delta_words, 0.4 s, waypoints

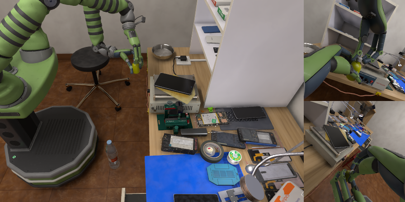R -82 645 933, -2 100 -8, 30 -7 -95, 25, tips 15 21 147, 23 61 144, 6 62 144. L -85 699 922, 53 45 -72, -85 31 -43, 38, tips 16 -15 147, 23 -68 145, 6 -68 145. Camera 1560, 1 72 70, 100 -1 0

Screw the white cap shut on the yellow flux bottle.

R left 3 up 1 near 1 ccw 51 close 1t500500500i500500500m500501500 L right 0 tipaway 0 close 15t502483500i498515495m500508497
